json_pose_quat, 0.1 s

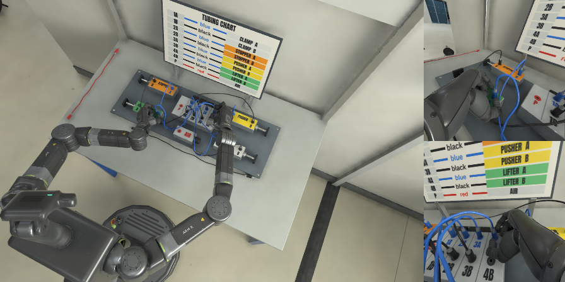R 752 -179 880, 26 68 -69, 97 -18 18, 13, tips 18 28 106, 17 67 108, 6 44 72, -10 41 63, -22 40 56. L 637 63 877, 67 -26 -69, -49 -86 -16, 13, tips 17 -27 106, 17 -67 108, 6 -43 74, -10 -40 66, -21 -39 62. Base. Camera 184 -425 2094, 33 15 -93, 42 -91 0
{"right": {"position": [0.752, -0.179, 0.880], "rotation": [0.181, -0.683, -0.614, -0.351], "gripper": 0.013, "thumb": [0.018, 0.028, 0.106], "index": [0.017, 0.067, 0.108], "middle": [0.006, 0.044, 0.072], "ring": [-0.010, 0.041, 0.063], "little": [-0.022, 0.040, 0.056]}, "left": {"position": [0.637, 0.063, 0.877], "rotation": [0.029, 0.881, -0.266, 0.391], "gripper": 0.013, "thumb": [0.017, -0.027, 0.106], "index": [0.017, -0.067, 0.108], "middle": [0.006, -0.043, 0.074], "ring": [-0.010, -0.040, 0.066], "little": [-0.021, -0.039, 0.062]}, "base": [0.000, 0.000, 0.000]}

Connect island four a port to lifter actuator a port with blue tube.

{"right": {"position": [0.749, -0.189, 0.902], "rotation": [0.181, -0.683, -0.614, -0.352], "thumb": [0.017, 0.028, 0.106], "middle": [0.006, 0.043, 0.074], "ring": [-0.010, 0.041, 0.064], "little": [-0.022, 0.040, 0.057]}, "left": {"position": [0.629, 0.067, 0.894], "rotation": [0.030, 0.880, -0.267, 0.392], "middle": [0.006, -0.044, 0.074], "ring": [-0.010, -0.040, 0.065], "little": [-0.020, -0.039, 0.063]}}
